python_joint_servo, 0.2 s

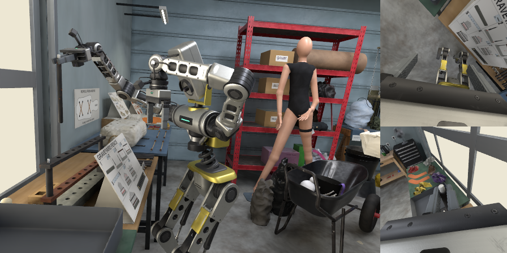R joints 113 23 -66 56 -87 60 -2, 647 -84 597, 73 59 -35, 63 -78 0, 15. L joints 145 44 -113 105 131 -98 56, 357 188 398, 0 0 -100, 0 -100 0, 110. Torso joints 358. Base. Camera 733 967 541, -55 -82 -17, -83 55 7
right.servo_j([1.970, 0.410, -1.146, 0.970, -1.526, 1.040, -0.034])
right.gripper.move(0.015)
left.servo_j([2.534, 0.762, -1.971, 1.832, 2.288, -1.709, 0.980])
left.gripper.move(0.110)
torso.move(0.358)
base.move(0.000, 0.000, 0.000)

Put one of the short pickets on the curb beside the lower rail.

right.servo_j([1.939, 0.310, -1.178, 0.906, -1.571, 0.962, -0.011])
right.gripper.move(0.000)
left.servo_j([2.534, 0.761, -1.970, 1.831, 2.289, -1.708, 0.980])
